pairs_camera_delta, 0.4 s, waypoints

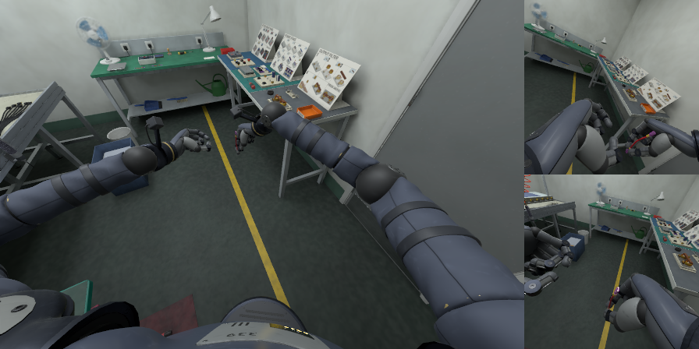R -90 -94 657, -39 73 56, -33 -68 66, 0, tips 15 39 124, 17 55 125, 7 45 63, -10 43 56, -22 42 51. L -174 -111 595, 83 2 56, 39 69 -61, 8, tips 18 -30 107, 18 -63 108, 6 -44 74, -9 -40 66, -21 -39 60. Base. Head 6 49. Camera 744, 0 -66 -75

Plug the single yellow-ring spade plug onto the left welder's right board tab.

R: position x=+0 y=+0 z=+0 thumb thumb_x=+1 thumb_y=+10 thumb_z=-3 index index_x=+1 index_y=-9 index_z=-3 middle middle_x=+0 middle_y=+0 middle_z=+0 ring ring_x=+0 ring_y=+0 ring_z=+0 little little_x=+1 little_y=-1 little_z=+1 | L: position x=+0 y=+0 z=+0 grip=+1 thumb thumb_x=+0 thumb_y=+0 thumb_z=+0 index index_x=+0 index_y=+0 index_z=+0 middle middle_x=+0 middle_y=+0 middle_z=+0 ring ring_x=+0 ring_y=+1 ring_z=+0 little little_x=+0 little_y=+0 little_z=+0 | base forward=+5 left=+0 turn_left=+0.3
